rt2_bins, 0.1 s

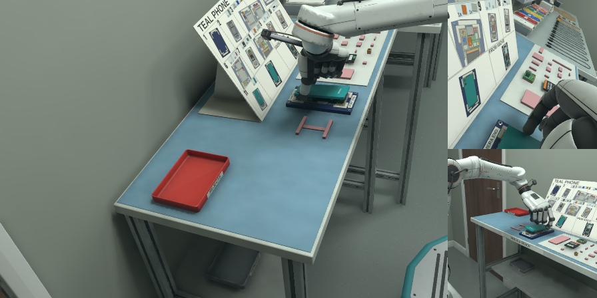R 624 -34 32, 17 0 -99, -1 -100 0, 29, tips 24 34 158, 22 104 163, 9 64 89, -14 61 79, -32 60 72. Base. Camera 300 976 710, 41 -66 -63, -90 -41 -15

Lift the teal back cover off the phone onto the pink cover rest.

0 128 131 130 128 128 128 228 128 128 128 128 128 128 128 128 128 128 128 128 128 128 128 128 128 128
